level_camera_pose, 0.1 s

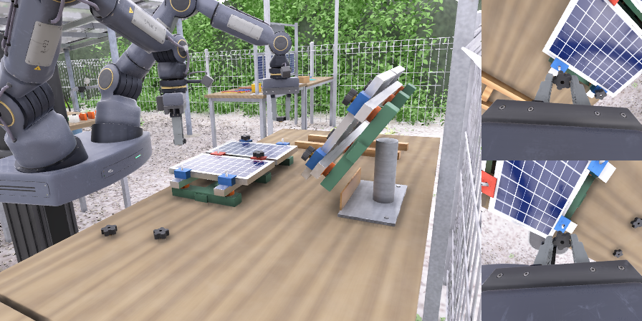R -173 204 912, 0 100 0, 8 0 -100, 31. L 119 200 1141, 0 100 0, -100 0 1, 31. Base. Camera 362, -2 29 96, 100 5 0
R457551478500600500508500400031 L530550535500600500400500501031 B500500500

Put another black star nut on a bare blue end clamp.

R457551478500600500508500400000 L532552537500600500400500495000
